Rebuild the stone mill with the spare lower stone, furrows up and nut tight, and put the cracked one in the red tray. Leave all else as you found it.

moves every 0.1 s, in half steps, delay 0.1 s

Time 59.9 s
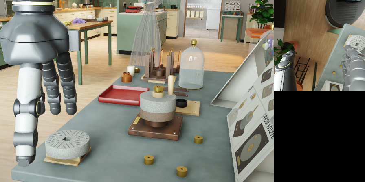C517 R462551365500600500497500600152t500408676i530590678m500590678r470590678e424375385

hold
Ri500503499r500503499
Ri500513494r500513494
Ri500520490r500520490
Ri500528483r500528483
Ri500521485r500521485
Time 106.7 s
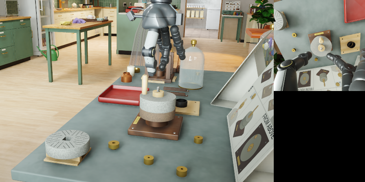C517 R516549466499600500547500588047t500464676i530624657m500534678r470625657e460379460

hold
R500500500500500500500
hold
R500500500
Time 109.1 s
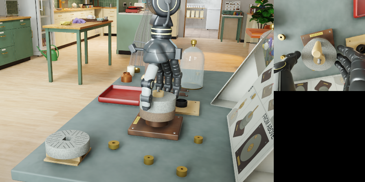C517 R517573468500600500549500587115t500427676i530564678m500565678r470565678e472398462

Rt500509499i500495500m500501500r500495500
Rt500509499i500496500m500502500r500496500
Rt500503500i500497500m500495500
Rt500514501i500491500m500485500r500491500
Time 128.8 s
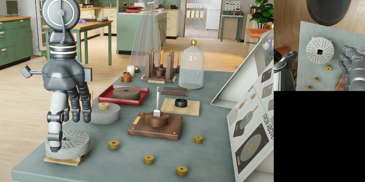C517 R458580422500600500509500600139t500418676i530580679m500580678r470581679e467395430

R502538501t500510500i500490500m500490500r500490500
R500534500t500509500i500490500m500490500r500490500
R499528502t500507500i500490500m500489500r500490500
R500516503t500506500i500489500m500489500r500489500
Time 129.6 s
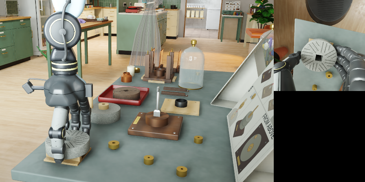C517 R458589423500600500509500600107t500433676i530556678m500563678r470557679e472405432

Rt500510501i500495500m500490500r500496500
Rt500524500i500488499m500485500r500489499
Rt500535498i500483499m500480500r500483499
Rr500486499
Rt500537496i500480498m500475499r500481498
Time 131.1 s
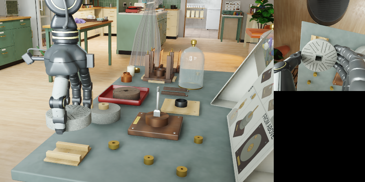C517 R460569424500600500508500600103t500435676i530554678m500561678r470554678e462386431

R539440529
R547454537t500527499i500486499m500481500r500487499
R553464542
R563476549
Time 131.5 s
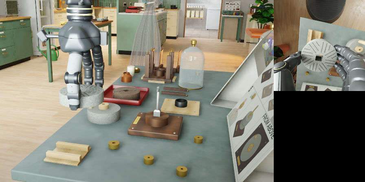C517 R468558431500600500509500600103t500435676i530554678m500561678r470554678e454374433

R571486555
R579494561
R584496565
R586496566
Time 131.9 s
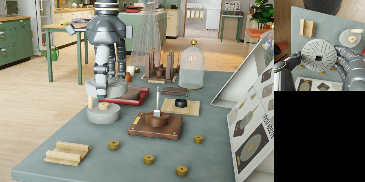C517 R483556442500600500509500600103t500435676i530554678m500561678r470554678e455374438

R587496567
R586496566
R584496567501500498500
R582496563
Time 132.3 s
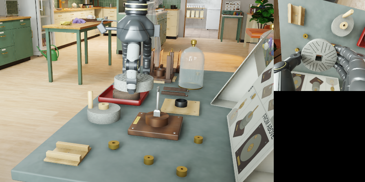C517 R501556456499600500509500600103t500435676i530554678m500561678r470554678e459379444

R576498559
R560500547
R541502533
R519500514
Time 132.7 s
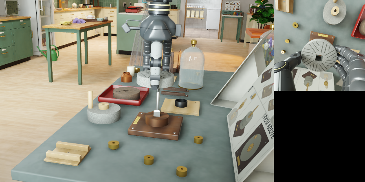C517 R515556466499600500509500600103t500435676i530554678m500561678r470554678e464384450

R506496505
hold
hold
hold
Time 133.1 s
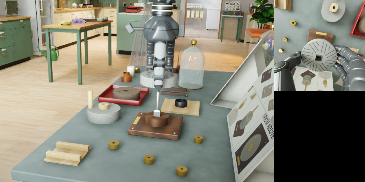C517 R517557469500600500509500600103t500435676i530554678m500561678r470554678e465386451

R498496499
hold
R500496497
hold
R498496499
hold
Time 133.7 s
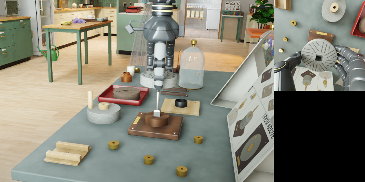C517 R517557468500600500509500600103t500435676i530554678m500561678r470554678e465386451

R497498500
R499514502
R499536502
R500552500
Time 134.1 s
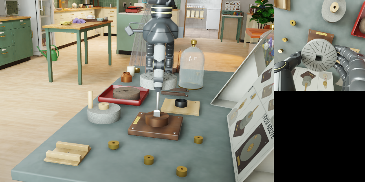C517 R517559468500600500509500600103t500435676i530554678m500561678r470554678e466387451

R503558500
R500558500
R497554500
R499542502
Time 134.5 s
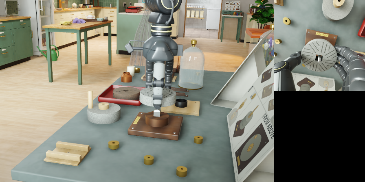C517 R517571468500600500509500600103t500435676i530554678m500561678r470554678e471397452

R497528500
R498522499
R501520498
R500520500
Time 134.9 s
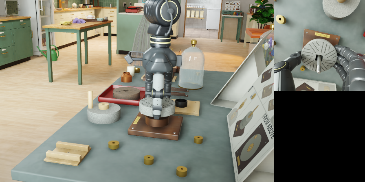C517 R517579468500600500509500600103t500435676i530554678m500561678r470554678e474403454

R499518502
R499508502
R498500499
hold
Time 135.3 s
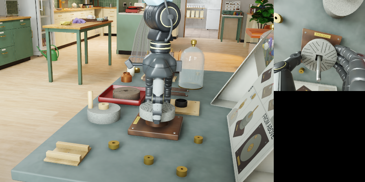C517 R517583469500600500509500600103t500435676i530554678m500561678r470554678e476406454

hold
R498500499t500514500i500493500m500490500r500493500
R498498499t500499500i500500501m500500501r500499500
Ri500501500m500501500r500501500
hold
Rt500499500i500501500m500501500r500501500
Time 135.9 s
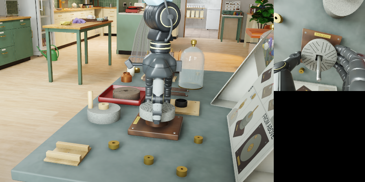C517 R517583468500600500509500600107t500433676i530556679m500564678r470555678e476406454

R500496500i500501500r500501500
R500476500t500496500i500505500m500504500r500505500
R500452500t500494500i500513500m500507500r500513500
R500424500t500492500i500514500m500510500r500515500
R499412502t500491500i500513500m500511500r500513500
